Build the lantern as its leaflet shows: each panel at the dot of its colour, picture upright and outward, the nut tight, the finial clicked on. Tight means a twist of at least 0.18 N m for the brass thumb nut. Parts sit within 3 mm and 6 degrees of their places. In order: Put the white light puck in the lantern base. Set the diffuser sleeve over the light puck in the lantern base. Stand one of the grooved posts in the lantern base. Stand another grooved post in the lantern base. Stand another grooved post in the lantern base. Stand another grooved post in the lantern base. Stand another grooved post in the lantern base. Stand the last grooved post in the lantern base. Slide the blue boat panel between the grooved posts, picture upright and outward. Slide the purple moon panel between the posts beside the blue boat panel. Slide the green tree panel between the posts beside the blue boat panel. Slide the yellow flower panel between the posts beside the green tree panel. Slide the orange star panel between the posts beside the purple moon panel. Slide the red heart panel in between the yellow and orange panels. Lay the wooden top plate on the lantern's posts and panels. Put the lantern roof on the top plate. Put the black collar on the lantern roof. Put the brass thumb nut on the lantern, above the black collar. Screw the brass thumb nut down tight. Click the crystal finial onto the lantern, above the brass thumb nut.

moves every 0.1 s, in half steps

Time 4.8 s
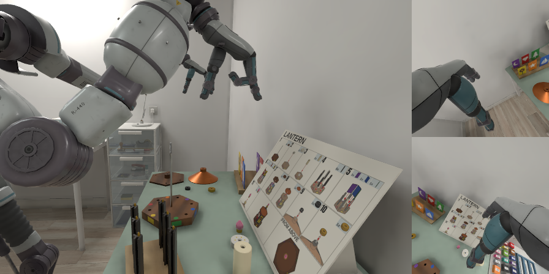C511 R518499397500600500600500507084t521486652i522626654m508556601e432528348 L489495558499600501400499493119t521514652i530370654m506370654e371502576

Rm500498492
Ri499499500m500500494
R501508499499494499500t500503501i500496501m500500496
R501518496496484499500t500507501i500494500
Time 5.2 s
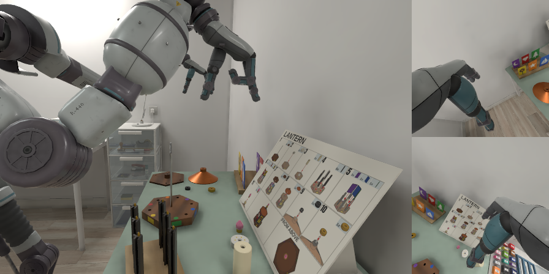C511 R518500397500600500600500509081t521487652i521621655m508554593e431528347 L489495559499600501400499493119t521514652i530370654m506370654e371502576

R501530493494474500500t500510501i500493499
R503536489493468499500t500510501i500493499
R504542487492464497500t500510500i500492499
R503542489492462497500t500510500i500491500
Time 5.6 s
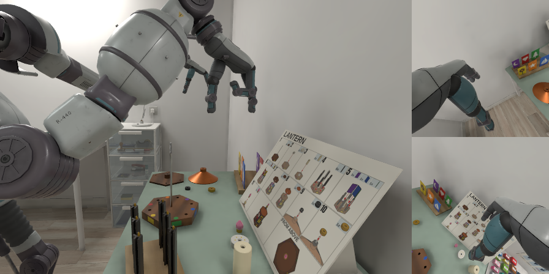C511 R518507395502600494595500530063t522500654i522611655m508554593e428531341 L489495558499600501400499493119t521514652i530370654m506370654e371502576

R503540489493462496500t500510500i500490500
R502542490493462496500t500510500i500494500
R500544489493462496500t500510500i500495500
R502542487494462494500t500501500i500496500
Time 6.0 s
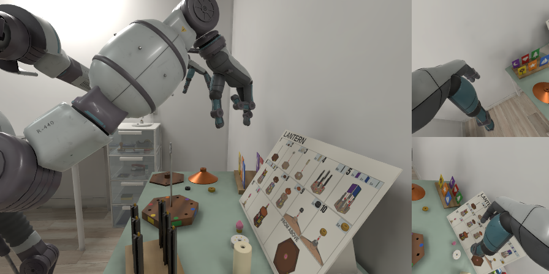C511 R519517392508599489581500558044t522514654i522601655m508554593e424533334 L489495559499600501400499493119t521514652i530370654m506370654e371502576

R503544486494462494500t500509499i501487499m500500497
R502542487494462494500t500501500i500499500m501500500
R502542487493462493500t500501500i500501500m500500501
R500544489496462493500t500499500i499505500
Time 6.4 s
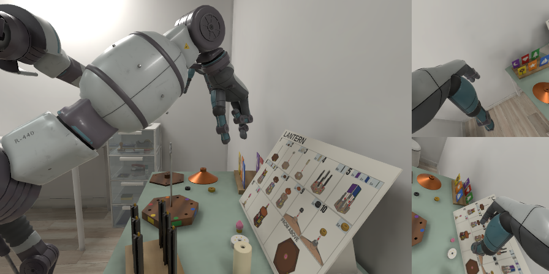C511 R519526390516598487562500579040t522516653i522597654m509554593e419534328 L489495558499600501400500493119t521514652i530370654m506370654e371502576

R502544487496462493500t500501500
R502540487496462493500
R502542487497462491500
R500544486497462491500
